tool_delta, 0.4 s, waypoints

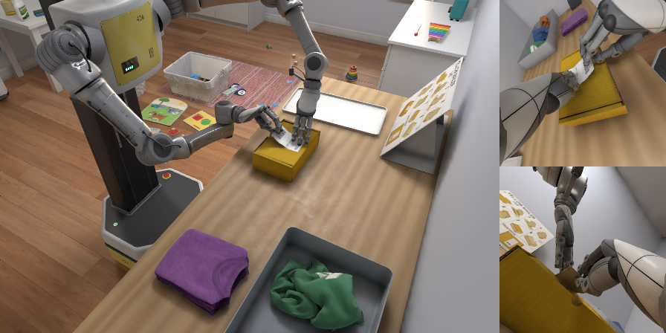R 101 767 1015, 68 45 -58, 45 -88 -15, 0, tips 17 43 133, 25 56 134, 7 54 135, -11 46 60. L 198 795 1084, 3 99 14, 27 -14 95, 40, tips 30 -105 101, 29 -155 105, 5 -166 110, -19 -156 106. Base. Camera 1633, 0 68 73, 100 0 0

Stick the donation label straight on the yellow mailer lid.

R501500502t493517494i498493497m498492495r500499501 L517504503500500500499t500500501m500501501r500499499 B500500500
